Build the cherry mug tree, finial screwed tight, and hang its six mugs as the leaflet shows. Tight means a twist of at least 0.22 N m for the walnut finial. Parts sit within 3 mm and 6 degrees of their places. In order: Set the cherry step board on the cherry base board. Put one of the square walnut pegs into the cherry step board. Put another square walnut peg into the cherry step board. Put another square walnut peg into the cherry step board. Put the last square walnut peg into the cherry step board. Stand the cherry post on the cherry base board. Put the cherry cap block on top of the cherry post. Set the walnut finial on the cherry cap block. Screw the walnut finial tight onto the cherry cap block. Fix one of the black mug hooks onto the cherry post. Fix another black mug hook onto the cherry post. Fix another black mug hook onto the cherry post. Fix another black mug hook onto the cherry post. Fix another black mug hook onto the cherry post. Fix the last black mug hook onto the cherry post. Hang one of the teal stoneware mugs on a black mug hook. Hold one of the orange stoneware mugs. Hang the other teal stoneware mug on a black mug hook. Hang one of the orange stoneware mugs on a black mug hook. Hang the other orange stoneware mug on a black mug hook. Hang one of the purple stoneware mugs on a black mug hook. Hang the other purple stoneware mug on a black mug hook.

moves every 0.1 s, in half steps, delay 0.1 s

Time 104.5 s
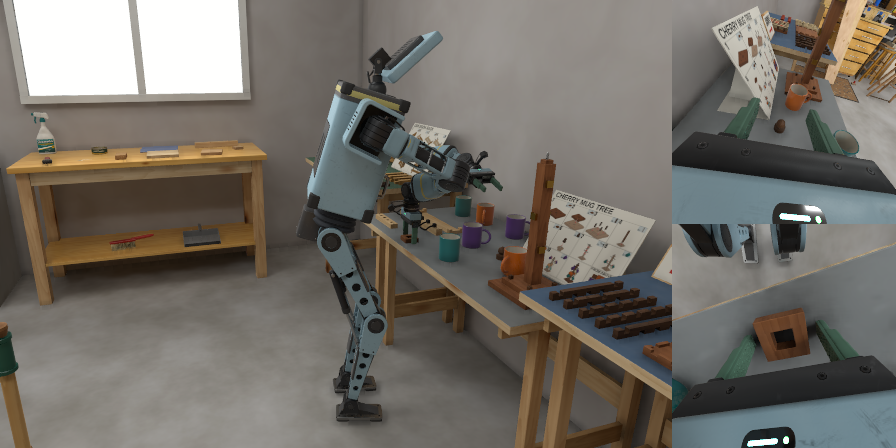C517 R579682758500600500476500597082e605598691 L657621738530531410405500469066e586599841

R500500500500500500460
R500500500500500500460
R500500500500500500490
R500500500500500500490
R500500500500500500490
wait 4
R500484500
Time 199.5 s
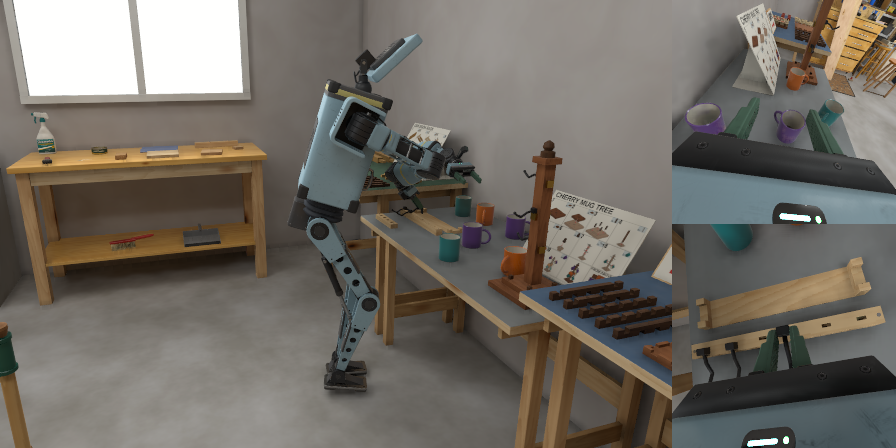C517 R600661811559579519531499405017e594597730 L647621769529531409405501470066e577599874

R502500499 B509467500
B509465500
B510464500
B510463500
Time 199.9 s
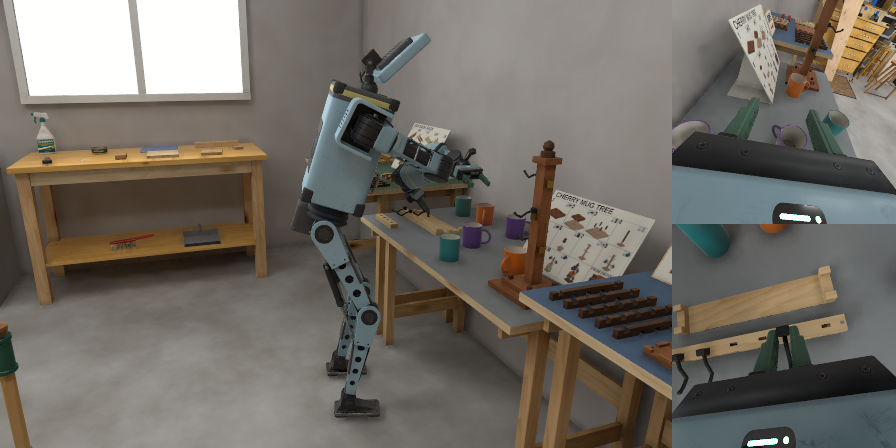C517 R605661796559579519531500405017e599597715 L652621754529531409405500470066e582599858

B510463500
B510463500
B510463500
B510464500
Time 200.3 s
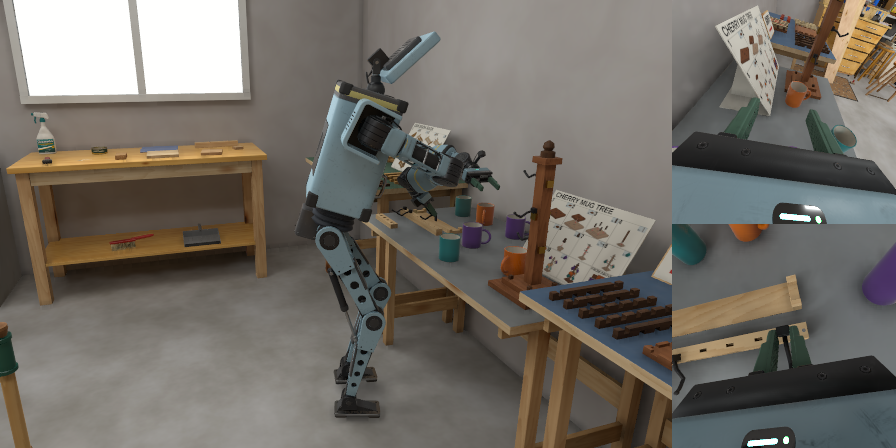C517 R610661780559579519531500405017e604597699 L657621738529531409405500470066e587599842

B509466501
B508468501
B508470500
B507473500
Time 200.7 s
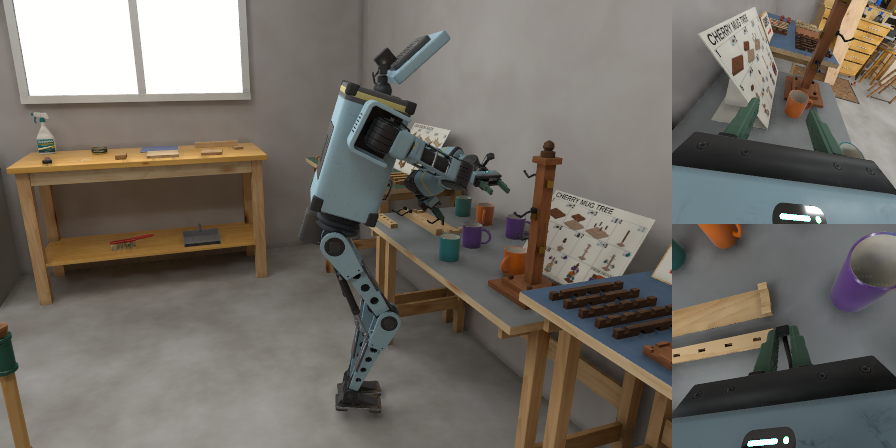C517 R615661766559579519531500405017e608597685 L661621724529531409405500469066e591599828

B506477500
B506480500
B505484500
B503488500
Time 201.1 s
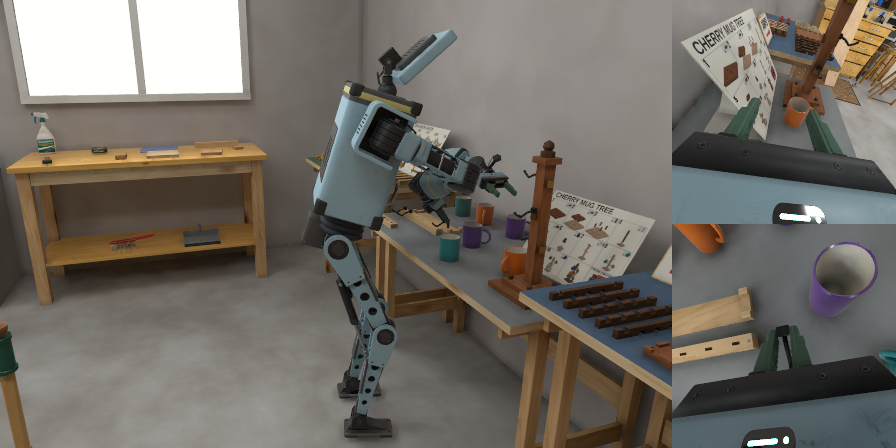C517 R618661757559579519531500405017e611597676 L665621715529531409405500469066e594599819

B502491500
hold
hold
hold
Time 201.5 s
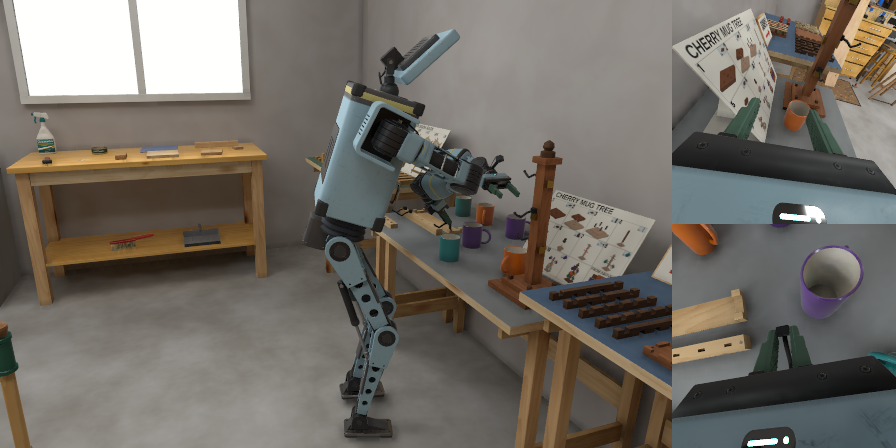C517 R618661754559579519531500405017e612597674 L665621712529531409405500469066e595599817

R506486480498494501500
R514470454497488504500
R523454427494482507500e544454420
R529442411493478508500e547436398
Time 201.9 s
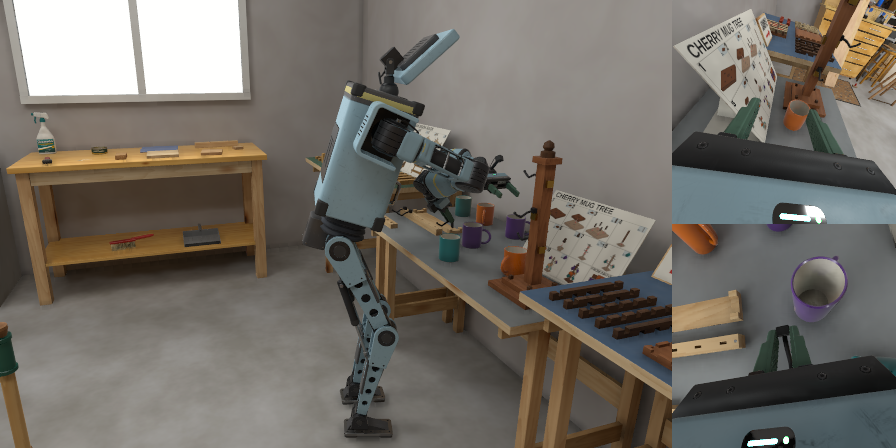C517 R621655745555581522539498408017e618591663 L665621713529531409405500469066e595599817

R531438401493476508500e540430384
R528440400492474506500e527428379
R525440398492474506500e512426375
R524440396494474507500e497422371
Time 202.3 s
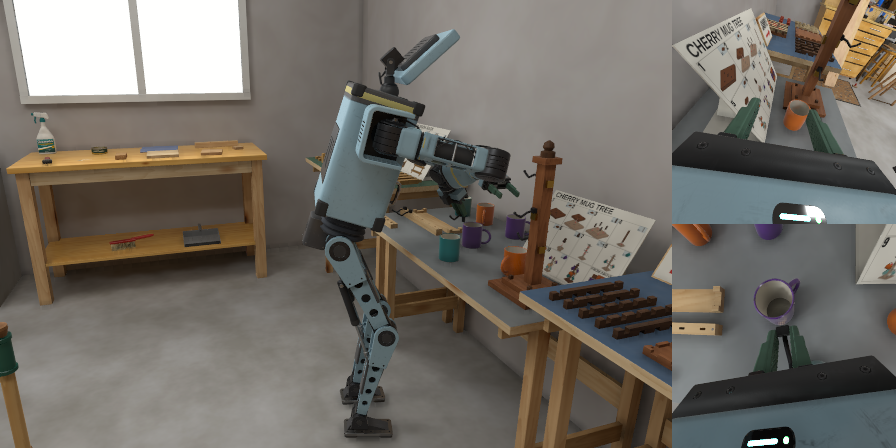C517 R627642723546585527556495417017e624576637 L665621713529531409405501469066e595599817

R519446394494474507500e482426367
R513450392494474507500e465432369
R508452390496472506500e449434367
R502458386496472506500e431442369
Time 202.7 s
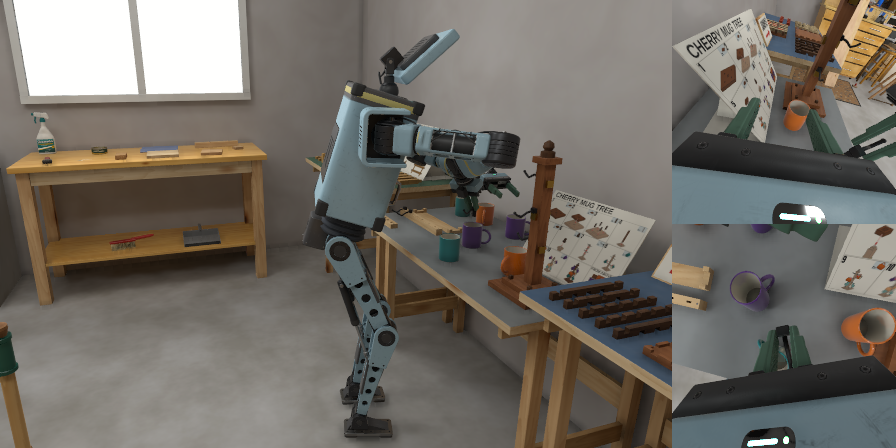C517 R630630699536588532572496430017e616560607 L665621713529531409405500469066e595599817

R495466385497472504500e414454375
R489468383497472504500e398462382
R482476382498474505500e385478393
R479480384500474504500e372496401
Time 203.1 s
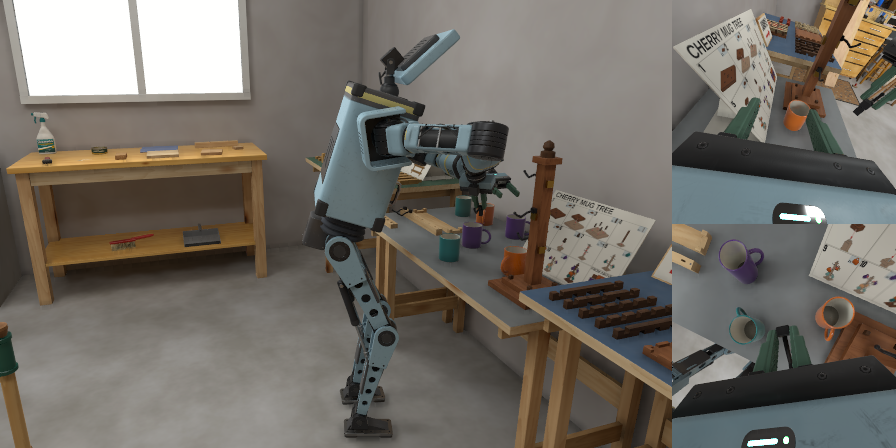C517 R628624674526589537584498446017e595552581 L665621713529531409405500469066e595599817

R472486385502472504500e366508417
R469492382501472502500
R469496382501472502500
R471494381502472504500
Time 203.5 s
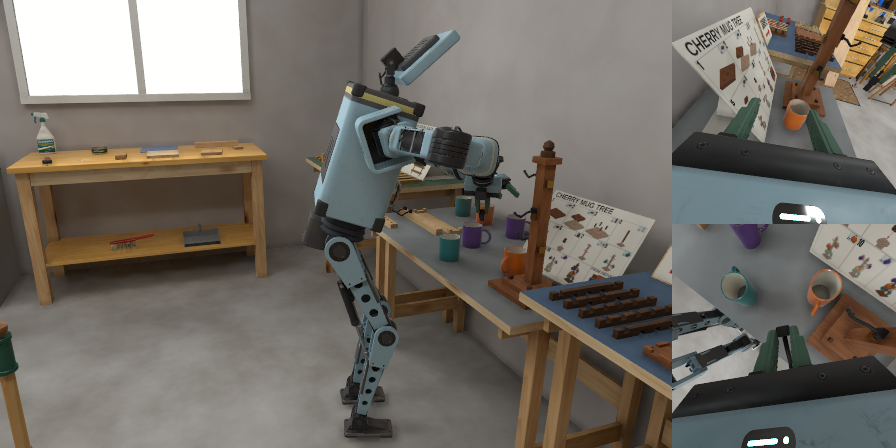C517 R622621648516589543594500465017e564557566 L665621713529531409405500469066e595599817

R479500380502472504500
R489504379504472503500
R503506384504472503500
R520508393503472501500
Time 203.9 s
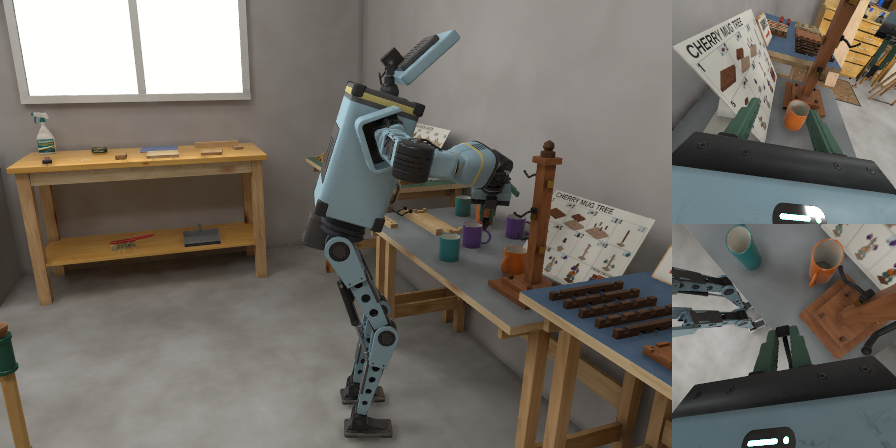C517 R619621622505588548599502486017e546563563 L665621713529531409405500469066e595599817

R552512414504472500500
R582518435507472501500
R600520455507472501500e626464523
R606520468506474499500
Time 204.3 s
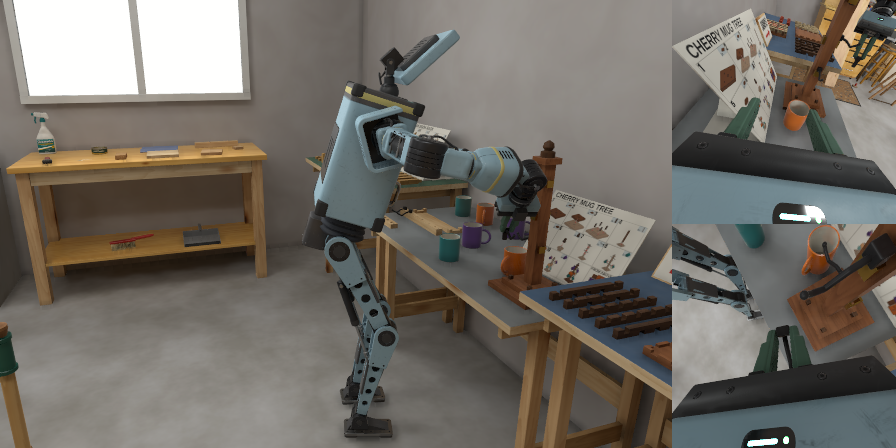C517 R634624607494585553600503507017e563558566 L665621713529531410405500469066e595599817

R606516481505478497500
R599520493506480499500
R592518503506480499500
R584516514506482499500
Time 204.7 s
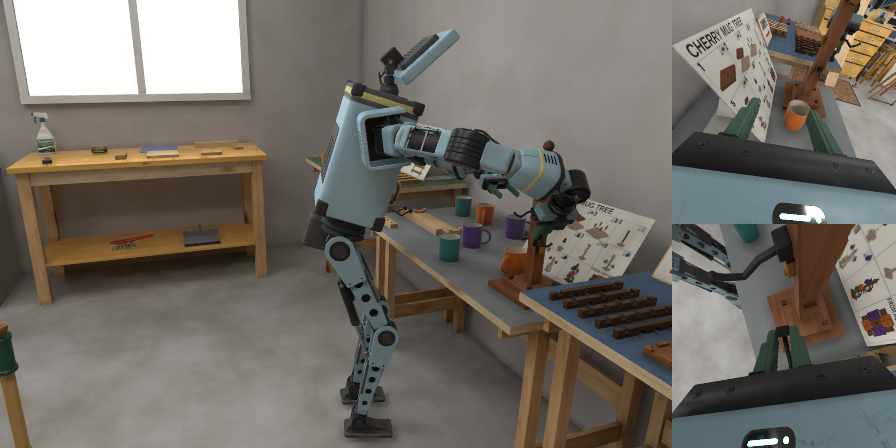C517 R656628605485582556597501524017e590558578 L665621713529531409405500469066e595599817

R560512525504488500500
R524506537502494499500
R498502534
R494500516
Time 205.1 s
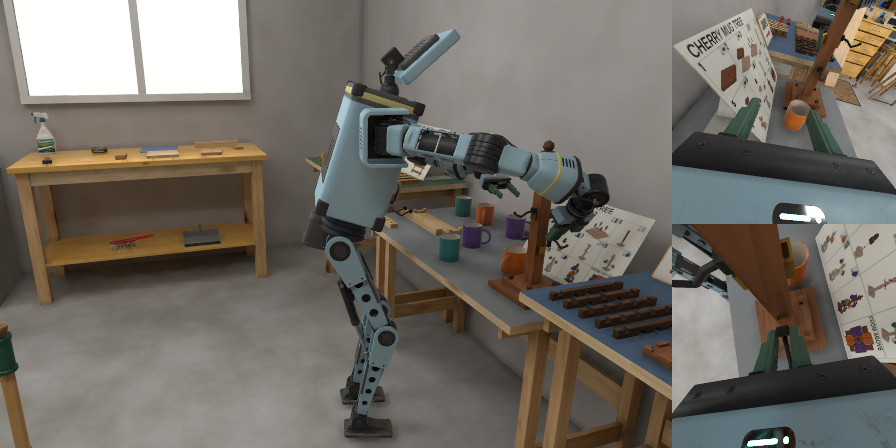C517 R663629612482581556595500530017e599561585 L665621713529531409405500469066e595599817

hold
hold
R501500502
hold
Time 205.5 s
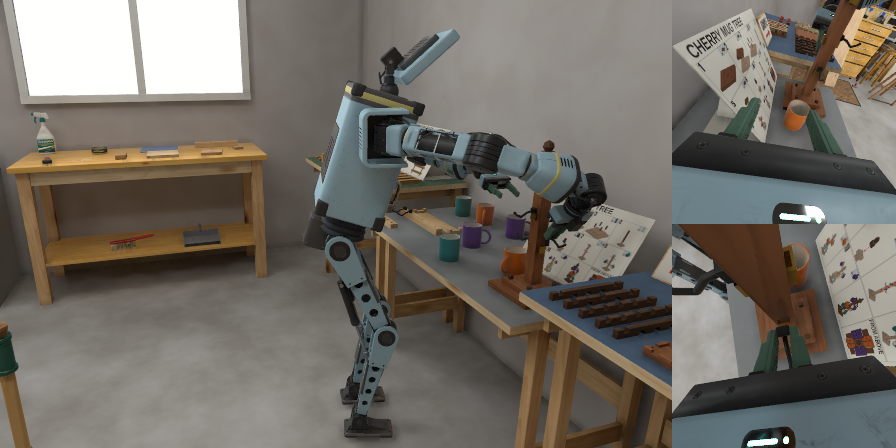C517 R663629612482581557595500530017e599561585 L665621713529531409405500469066e595599817

hold
hold
R496500511
R492498521
R490496527
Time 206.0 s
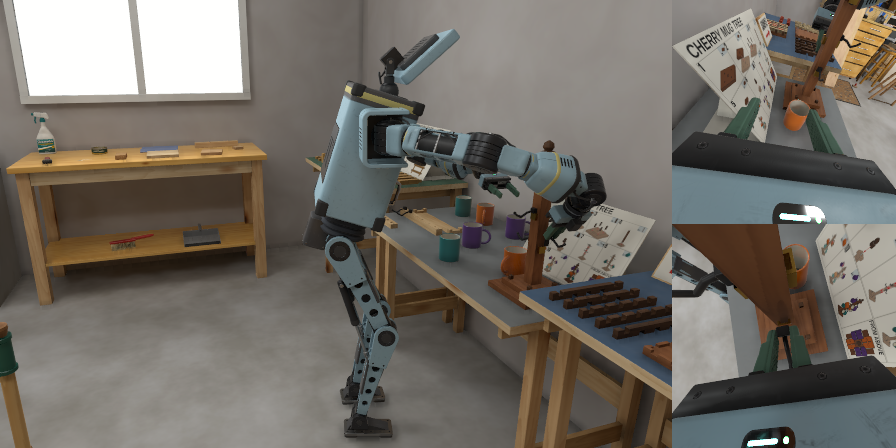C517 R662629614482581556595500530017e598561584 L665621713529531409405500469066e595599817

R492498526
R496500515
R498500505
hold
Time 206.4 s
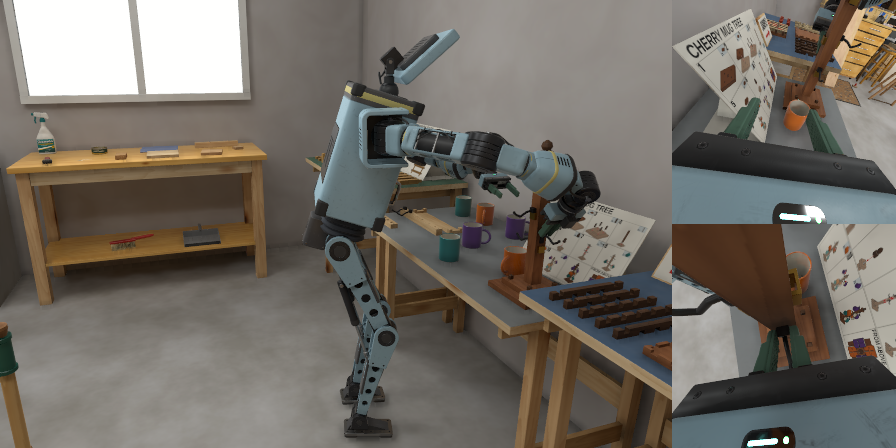C517 R661629618482581556595500530017e597560583 L665621713529531409405500469066e595599817

hold
hold
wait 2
R500508500
R500518500
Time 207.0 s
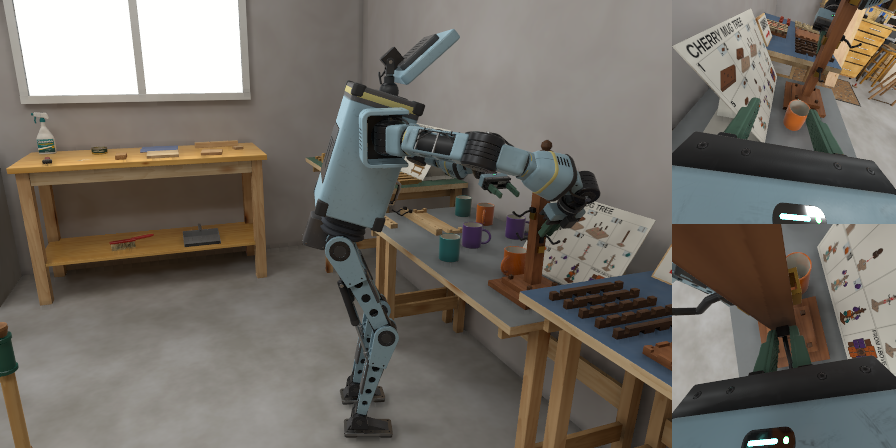C517 R661630618482581556595500530017e597561584 L665621713529531409405500469066e595599817

R502524499
R501526497
R501526497
R500526500
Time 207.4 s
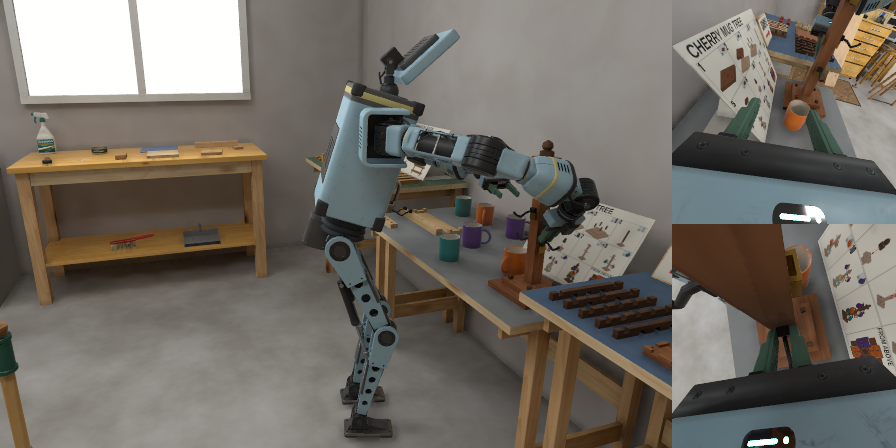C517 R661635617482581556595500530017e599564585 L665621713529531409405500469066e595599817

R500516500
hold
hold
hold
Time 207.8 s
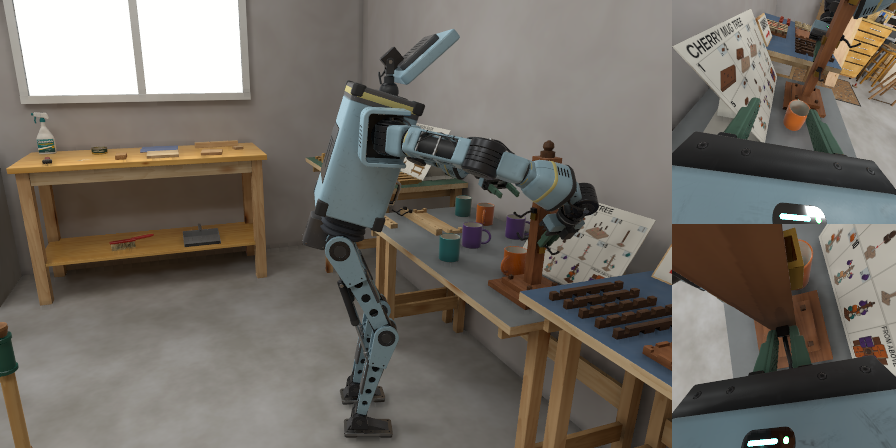C517 R661637617482581557595500530017e599565585 L665621713529531409405500469066e595599817

R500502500500500500515
hold
hold
hold
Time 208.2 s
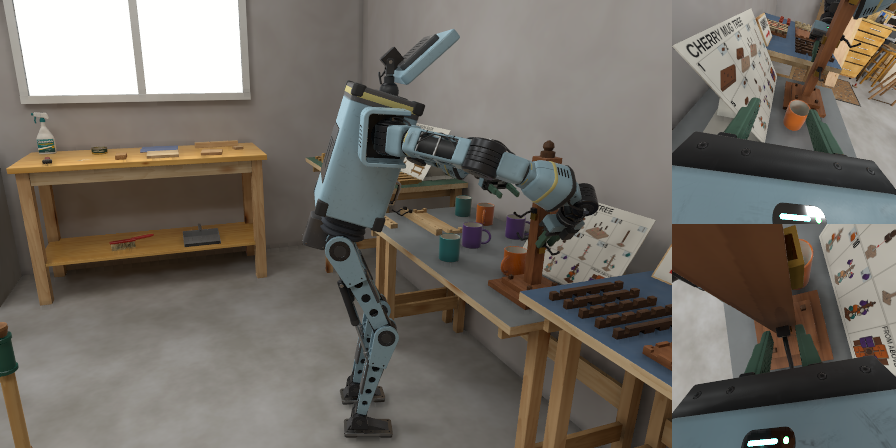C517 R661638617482581557595500530032e599565585 L665621713529531409405500469066e595599817

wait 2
R502490495e503490501 L481500511
R505478487 L456500525
R506466480 L432500539
R503462474498502501503 L414500547
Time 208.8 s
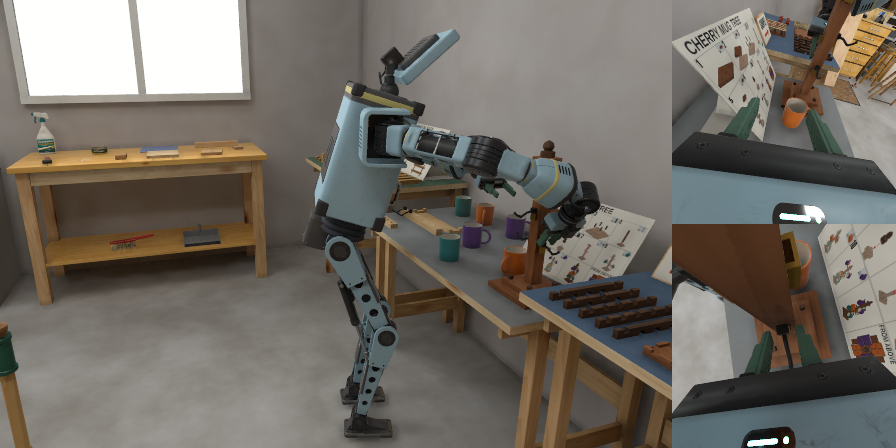C517 R662634615482581557595500530032e599562585 L659621716529531410405501469066e589597824

R484464481495510503500 L408500552
R458468491490518507500 L408500552e431476566
R432462497484528512500 L412498548
R417454497480536514500e401462440 L417500544
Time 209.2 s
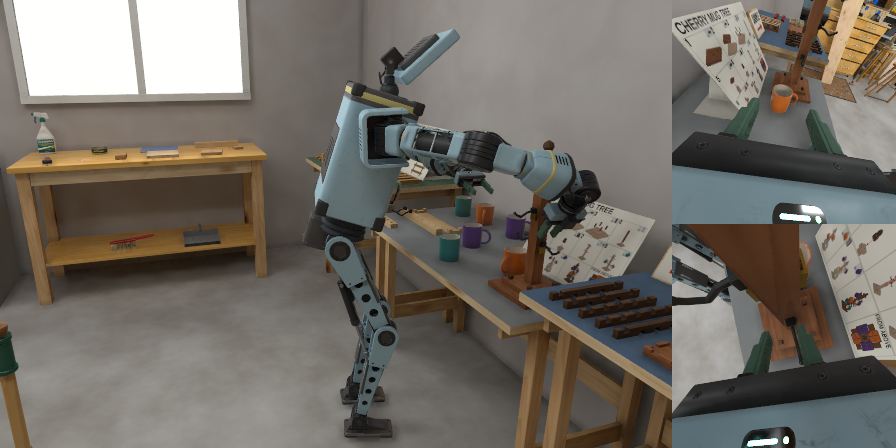C517 R656627612485583553598505520035e588557576 L639621728530531410405501469066e574592839

R405450500477540513500 L429498538
R400448508477544513500 L444500531
R406452520477548513500 L466500518
R417460535477550513500
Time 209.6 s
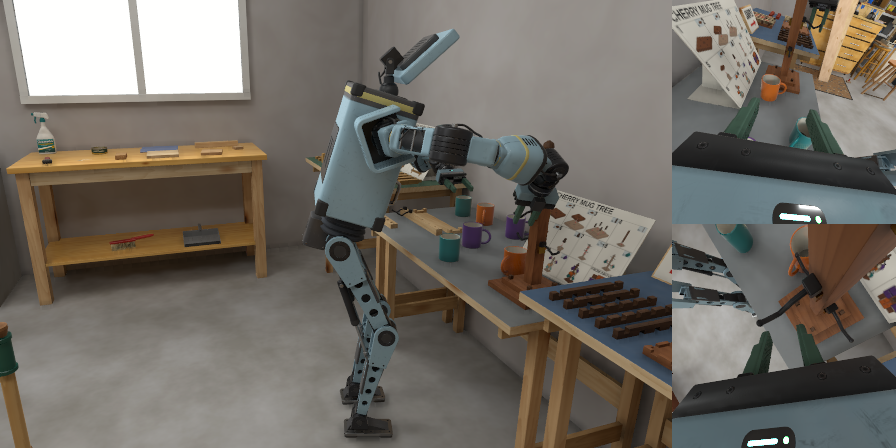C517 R636615613493590542598515486035e564555566 L624621736529531410405501469066e563589846

R437476558478550510500 L500500500
R460492583480552509500
R480504598481552507500
R498514603485550505500e580458524
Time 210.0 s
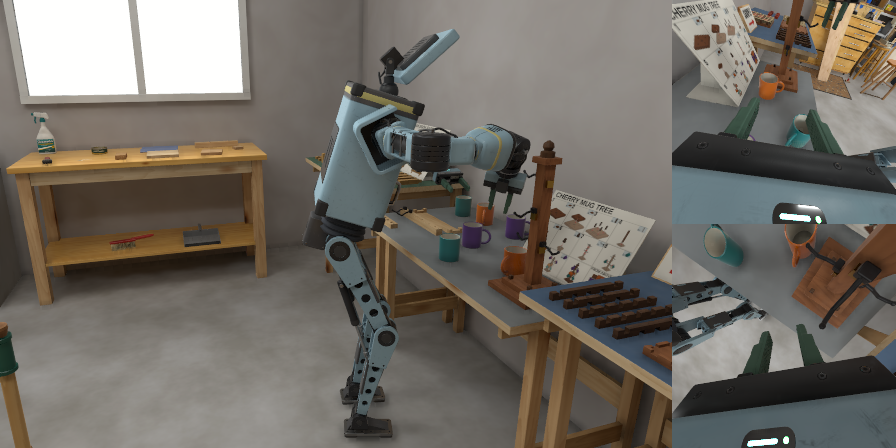C517 R624611628501596528583515447035e563555566 L624621736529531409405501470066e562589846

R514522604486550502500
R526530603485552501500
R536534605487554500500
R542538604488554497500
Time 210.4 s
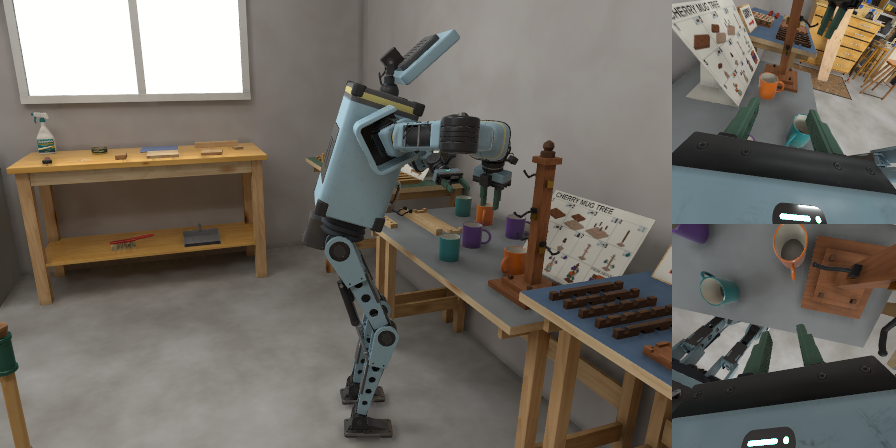C517 R627617650508599514557507418035e590544579 L624621736529531409405501470066e563589846

R543540601489554494500e621480616
R545540600489554492500e606490622
R549540599490554489500e592504629
R552542597492554488500e577516634
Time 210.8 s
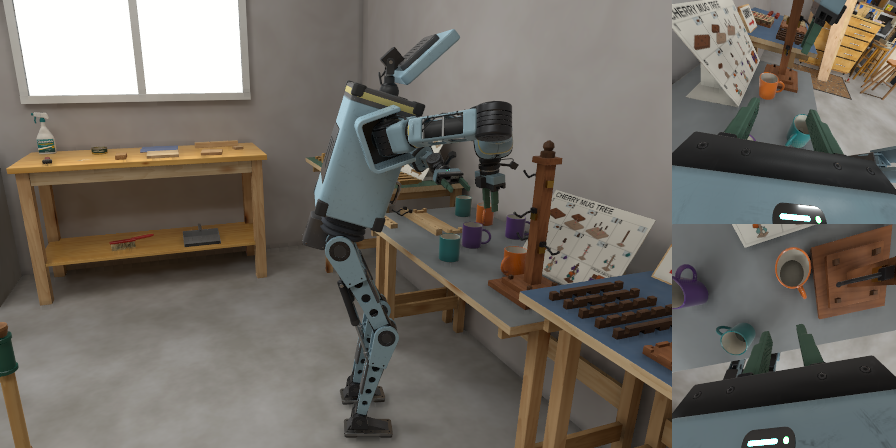C517 R637625673516599500520497402035e614542606 L624621736529531409405501470066e563589846

R553546594493552486500
R557548593494552483500
R562552584494554483500
R566556575495552480500
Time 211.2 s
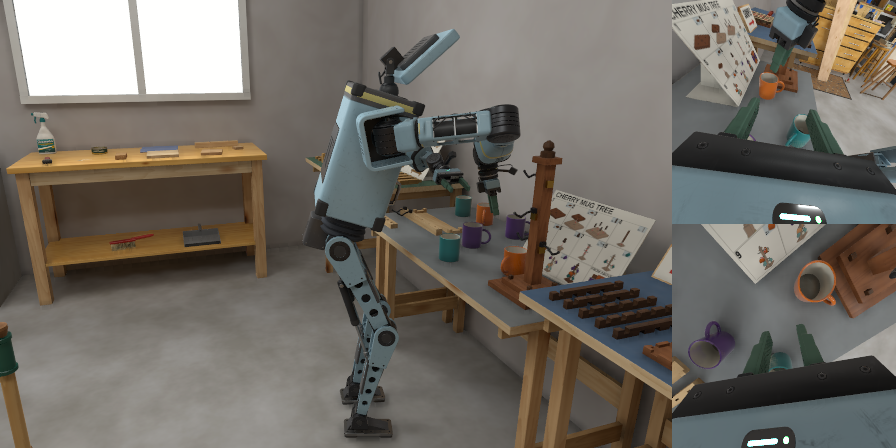C517 R648636694525596487480492402035e625550635 L624621736529531409405501470066e563589846

R574564558496552478500e510558610
R583572536498552477500e500564598
R578566516499546478500
R562552506498534481500
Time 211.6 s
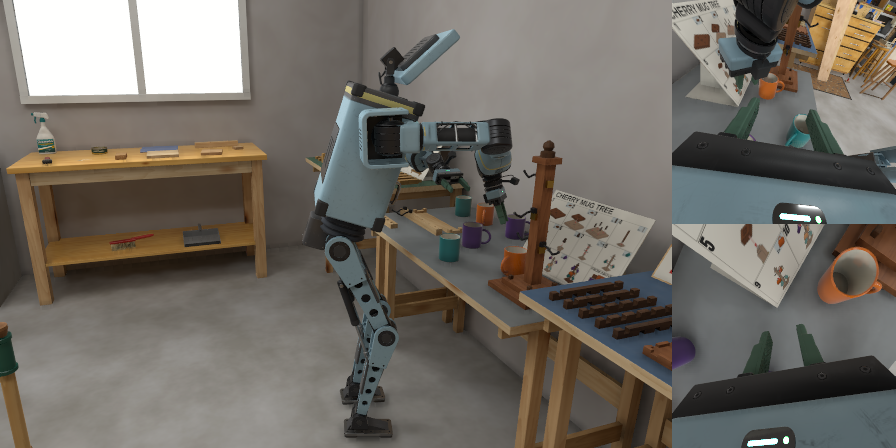C517 R664650705532591474444496417035e625564657 L624621736529531409405501470066e563589846

R539536499499522487500
R518516496499510494500
hold
R503500496
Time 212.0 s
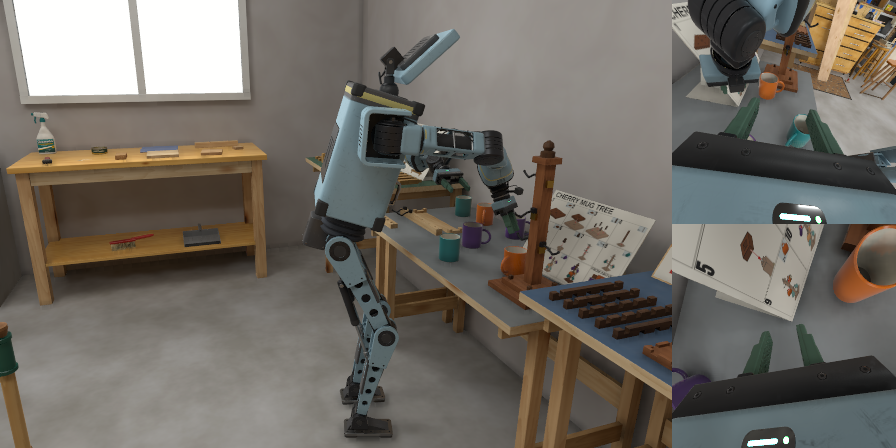C517 R671656706535588469433500426035e624569661 L624621736529531409405501470066e563589846

hold
B500500502
B499501509
B498502518
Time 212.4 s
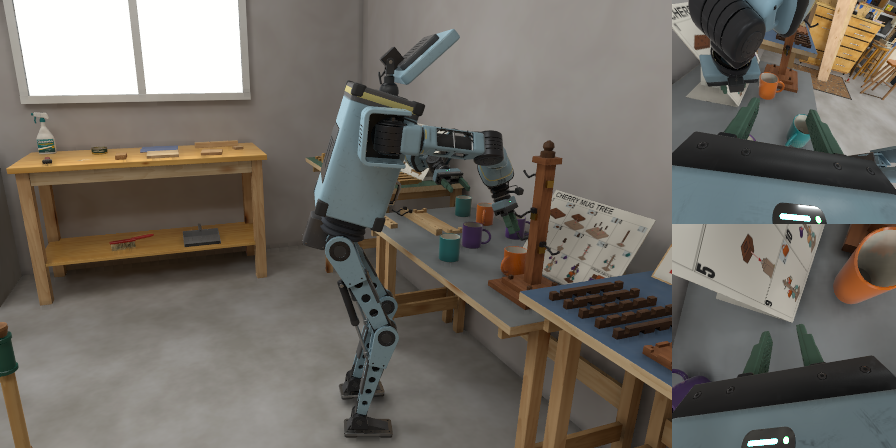C517 R671656706535588469433500425035e625569662 L624621736530531410405501469066e561589846

B497503527
B497504536
B496505545
B495507553
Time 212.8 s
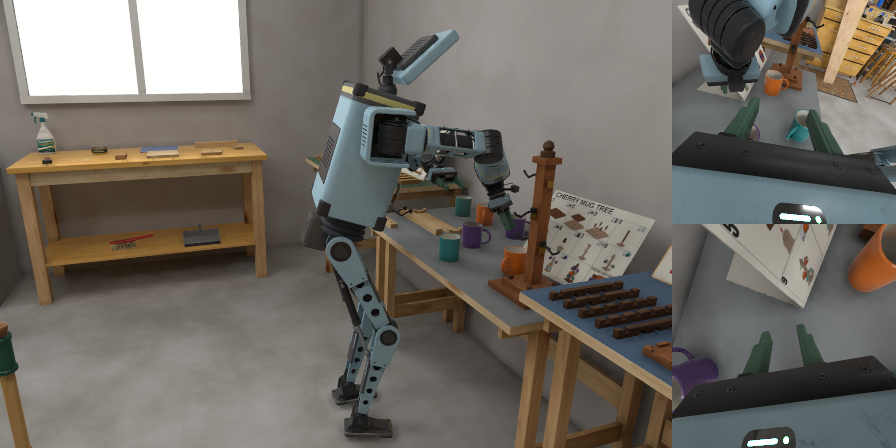C517 R670656721538588472441500420035e628569674 L620621746538531413408501460066e545589850

B494508559
B494508565
B493508570
B492508574
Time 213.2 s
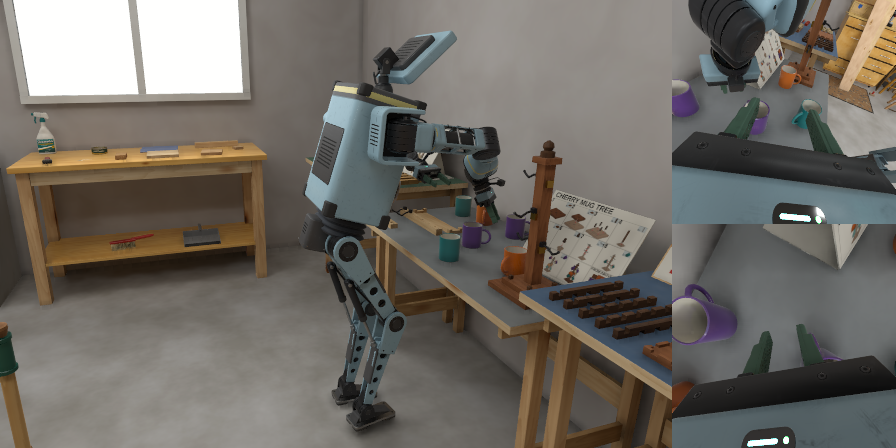C517 R662656750542588480457500410035e629569697 L608621766554531421417501444066e513589854

B492509577
B492509579
B492509580
B492509580
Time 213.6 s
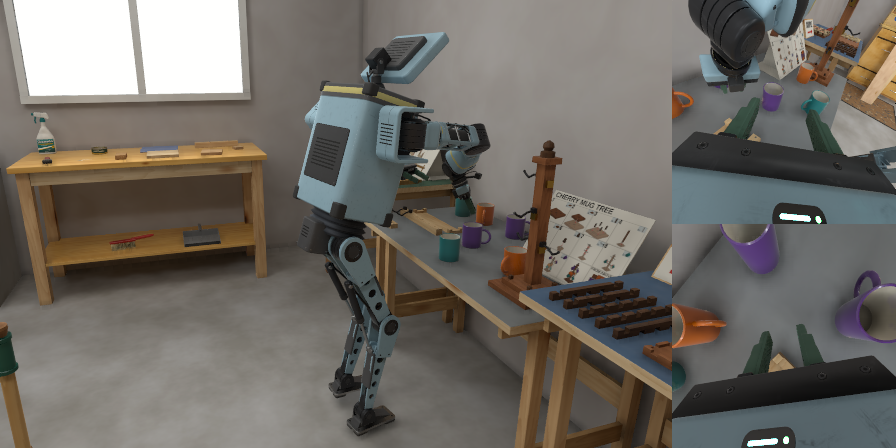C517 R645656784546588490479500402035e625569725 L588621786571531436433501426066e475589849

B492509578
B493509575
B493509572
B493508568
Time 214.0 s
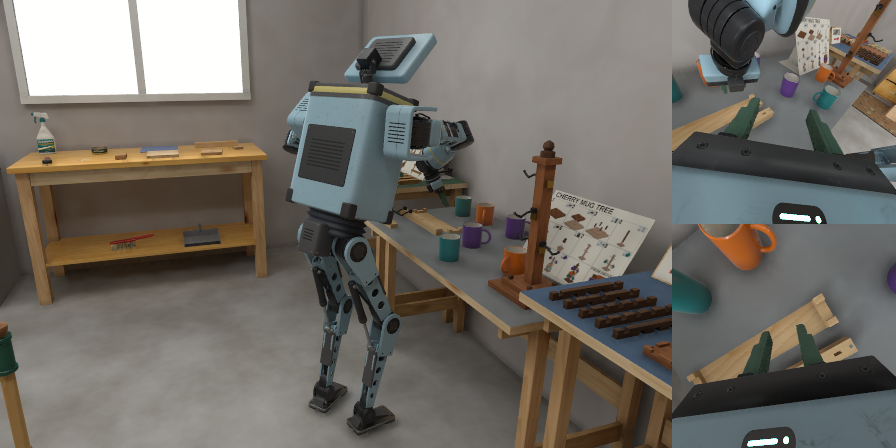C517 R620656812547588501503500400035e615569750 L565621801584531455452501412066e441589836

B494507562
B495507555
B496506547
B496505539
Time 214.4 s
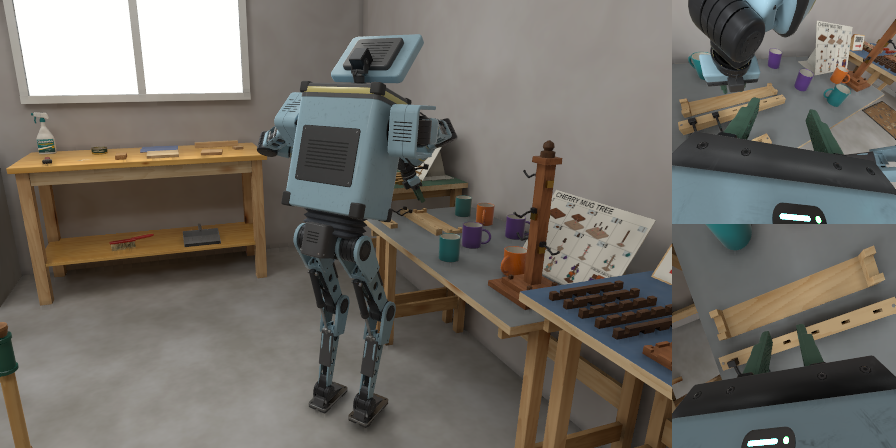C517 R597656830546588510521500402035e604569767 L545621809591531471469501405066e417589821

B497503530
B498502522
B499502512
hold
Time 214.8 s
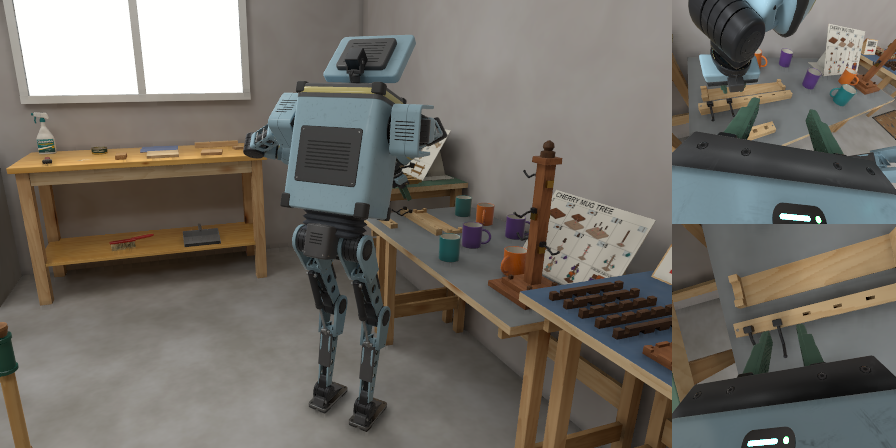C517 R585656836545588514530500404035e599569773 L535621811593531479477501403066e409589814

hold
hold
hold
hold
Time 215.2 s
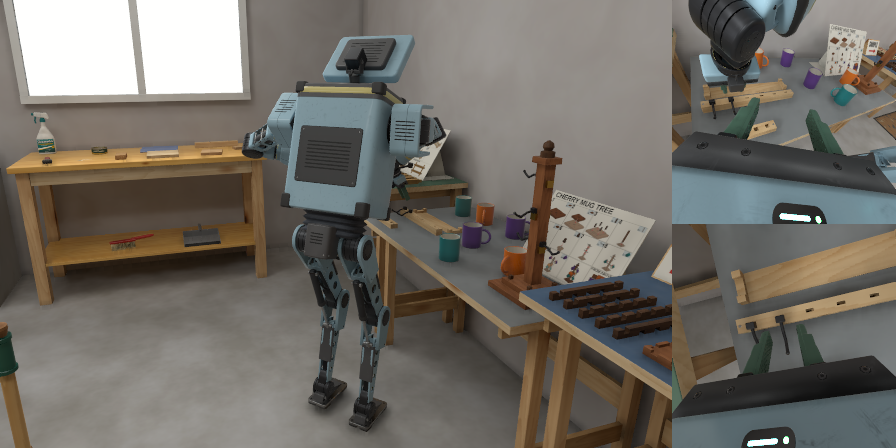C517 R585656836545588514530500404035e599569773 L535621811593531479478501403066e409589814

hold
R500520500
R503540501
R512554503
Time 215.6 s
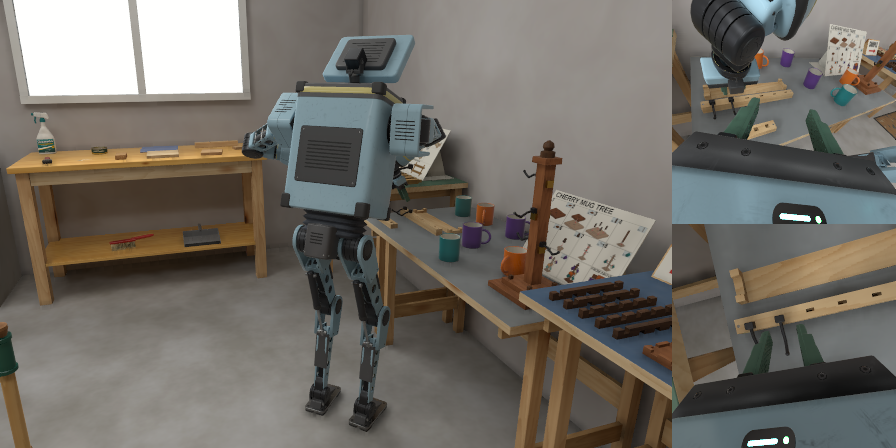C517 R585660836545588514530500404035e598573773 L535621811593531479478501403066e409589814

R521552508
R516534506
R505512502
hold
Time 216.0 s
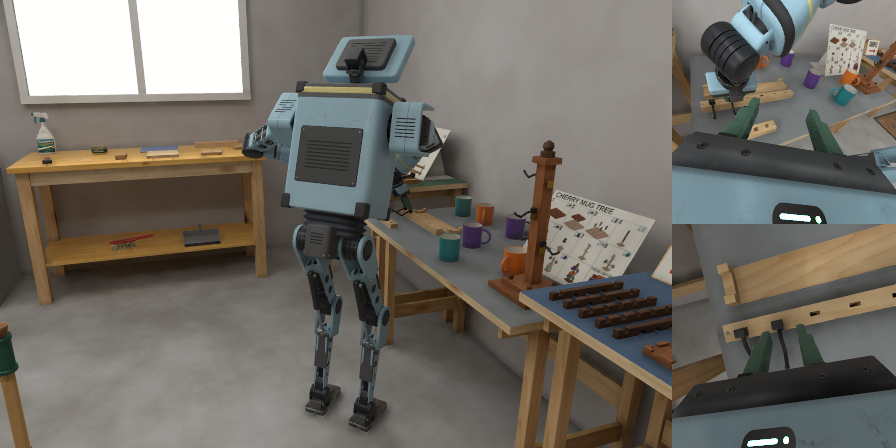C517 R588667838545588514530500405035e596578772 L535621811593531479478501403066e409589814

hold
hold
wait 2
R502516508
R501532517502498499500
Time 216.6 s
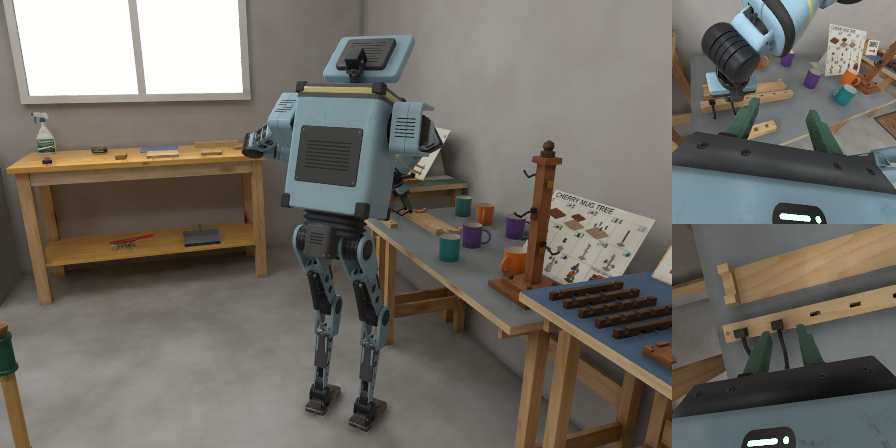C517 R589669838545588514530500404035e595580772 L535621811593531479478501403066e409589814

R501532513
R505518506
R505508502
R502504499
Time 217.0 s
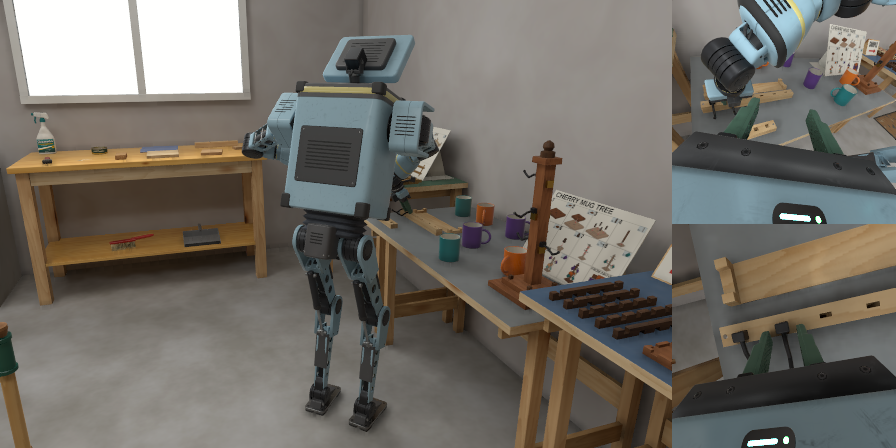C517 R589673840545588515530500405035e592584772 L535621811593531479478501403066e409589814

hold
R500500500500500500465
hold
hold
